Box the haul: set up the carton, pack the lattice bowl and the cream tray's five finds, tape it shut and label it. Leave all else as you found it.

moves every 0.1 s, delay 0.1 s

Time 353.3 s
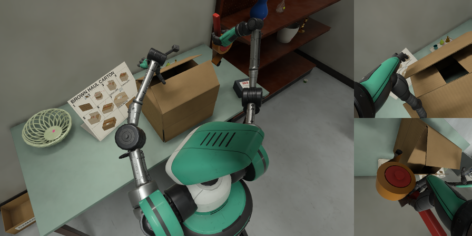C553 R553658505449521584455576454011t515533624i521557625m503562627r487552621l473554609e590687420 L474678449511599508557500418096t515536606i522371607m504370609r488369604l469375583e458667350

hold
R499497497r500498499 L499499497
R500497497
R500497498
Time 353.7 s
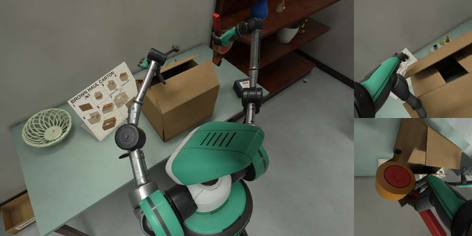C553 R553658505449521584455576454011t515533624i522556625m503562627r487553622l473554609e590687420 L474678448511599508557501418096t515536606i522371607m504370609r488369604l469375583e458667350

L500499499
hold
Rr501497498
R499501498 L500505499
R497509497r501496498 L501520499e487506497
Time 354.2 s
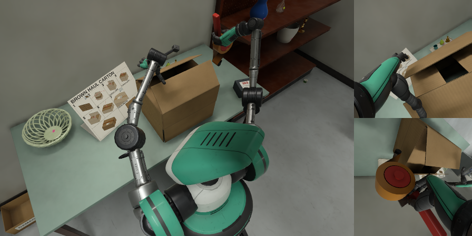C553 R553658505449521584455576454011t515533624i522556625m503562627r488553622l473554609e590687420 L473678448511599508557501418096t515536606i522371607m504370609r488369604l469375583e457667350

R496516497500500501500 L501535499e480507495
R495520497500500502500 L500543499e478509494
R495519497500501502500 L500543499
R495519497500501502500 L500543499
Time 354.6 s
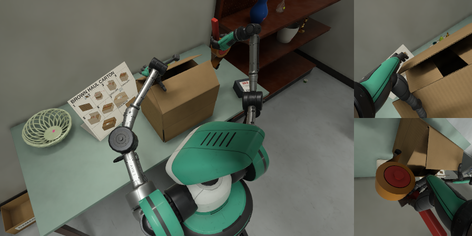C553 R551666504449520584453575454011t515533624i522556625m503562627r488553621l473554609e593695420 L474694448511599508557501418096t515537606i522371607m504370609r488369604l469375583e449671348

R494518497 L501543500
R494519497500500501500 L500544500m500501500
R493517496498500505500 L500540500
R490513494494501513500 L500527500t500499501
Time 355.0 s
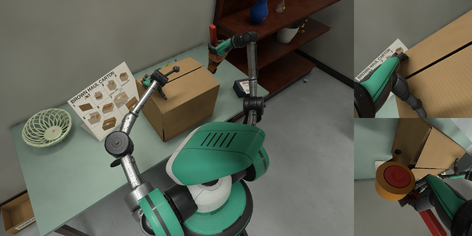C553 R549673502449518584449573454011t515533624i522556625m503562627r488553621l473554609e596703418 L474709448511599509557501418096t515537605i522371607m504368606r488369604l469375583e445679348

R487509491490501520500
R484507490489502523500 Lt500499502m499504504
R485505491489502522500 L500513501m499505505r500500501
R487504493489502521500t498533485i498492497m501475486r501494497 Lt499498502
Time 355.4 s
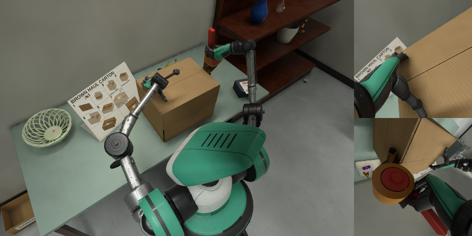C553 R544676499447515584432552448011t512532624i522554624m504562626r487555622l473554609e597710417 L474709448511599509557501418096t516537605i522371607m505367605r488369604l469375583e445679348

R491503495489502520500t502534485i498495498r501491496 Lt499498503m499506506
R493502497490502518500t505534485i499498499l500498499
R495501498491502517500t508536485i499501500 Lm499507506
R495501499491501517500t510537485i500503501m500478487r502488495 Lr499500500
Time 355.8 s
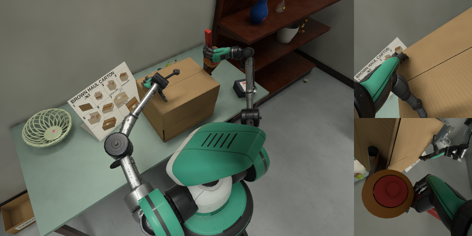C553 R541677496446513583421525445011t505529624i521549622m506559626r486558623l472557610e595719414 L474709448511599509557502418096t516537606i522371607m505367606r488369605l469375583e445679348

R494498499492501514500t513539484i500505502l501494498 Lt499498502m499508506
R491490497496501506500t515540484i500506503 Lt499497502m499509506
R489484495501500499500t517542483r502489495l500493498
R487482493504500495500t519543483m502482489l499494498 Lt499497503m499510507
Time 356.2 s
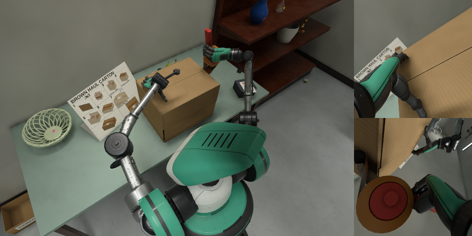C553 R540675495446511584417512445012t503526624i520548622m503556624r487558623l472558610e593724413 L474709448510599510557502418096t515537605i522371607m504367606r487369605l469375583e445679348

R485485493505499492500 Lr501500500
R483489491506499490500t521543482i500507502r501490495 Lm499511507
R481493490507499488500
R480496489508500487500t522544482i500506502m501483490l498494499
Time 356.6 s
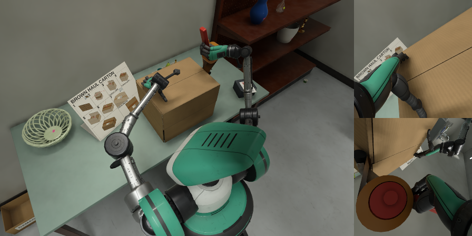C553 R534670491447511584421530447012t505526624i520549622m504557624r488558622l472558610e593718416 L474709448510599510557502418096t515537605i522371607m504367607r488369605l469375583e444679348

R480496489509500486500 Lm499512507
R479497489509499486500t522544481r501491496l497495499 Lt499496504
R479498489508499486500t521544481i500505502l497497499 Lm499513507
R479499489507499487500
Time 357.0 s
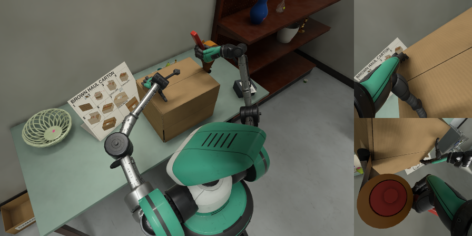C553 R529669487449509586428551452012t509526625i521550622m502557624r488557622l471557610e594715416 L474709448510599510557502418096t515537605i522371607m504367607r488369605l469375583e444679348

R478500488505500490500 Lt499496504m499514507
R473501485502500494500t519544480i500503501r501492497
R469503482500500497500 Lm499514508
R467506482500500497500 Lm499515508
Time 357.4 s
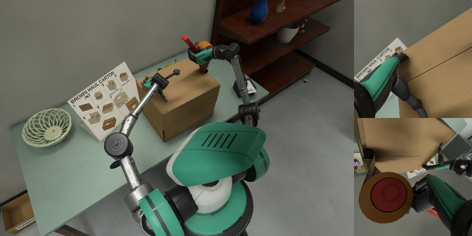C553 R520667481450509586436563457012t513527625i521551623m502557625r488557622l470556610e592712418 L474709447510599510557502418096t516537605i522371607m505368607r488369605l469375583e444679348

R468506484 L498511501
R470506485499500499500 L495503499
R473505486499500499500t514542480i500501500l501498500 L495495492499501499500t497496504m498515508e491495494
R477505488 L501488479501502500500m497515507e481491484
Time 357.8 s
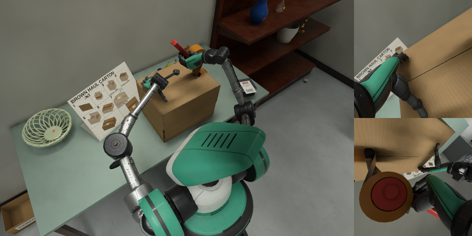C553 R509668473451509587438566458012t514528625i521552623m502558625r488557622l470556610e587712419 L474708447510599509557502418096t516536607i522371607m506371609r488369605l469375583e444679348

R481504489 L510487464504503501500m497510504
R484503490 L521491452506504502500t500501498m499500499
R486503490498500500500 L527497448508506504500t501503497m501490495
R486504492 L529501448509507505500m501488494
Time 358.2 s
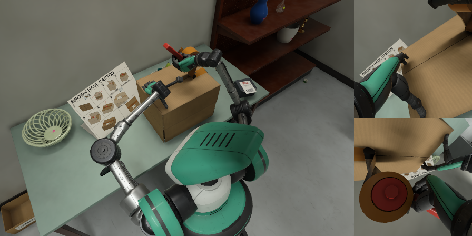C553 R501668469451509587439567458012t514528625i521552623m502558625r488558622l470556610e583711420 L479705432508598516553509415096t514534608i522371607m503381614r488369605l469375583e435676340

R485505492499500500500l501497499 L526505454511509506500
R482505490499500500500 L519510462514511508500m500496498
R479505488 L512515471519515510500
R476505485499500499500 L504520481523518512500
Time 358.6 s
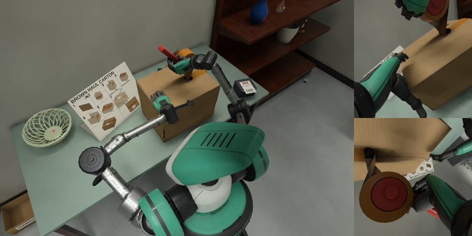C553 R495669464451509587440569459012t514528625i521552623m502558625r488558622l471556610e580711421 L488708416502595533539529413096t515536606i522371607m504370609r488369605l469375583e426678332

R474505484l502497499 L498525488527520514500
R473505483499500499500 L495528492529521515500
R477505486499500500500 L496525493525519513500
R486504492r500492496l502495498 L498515495514512507500
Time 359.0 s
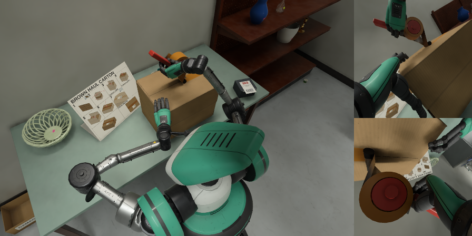C553 R485669457451509587442571460012t514528625i521552623m502558625r488558622l471557610e572709421 L487717411499574568504567426096t515536606i522371607m504370609r488369605l469375583e415692317

L500505499505504502500
hold
hold
L499500501500500500500
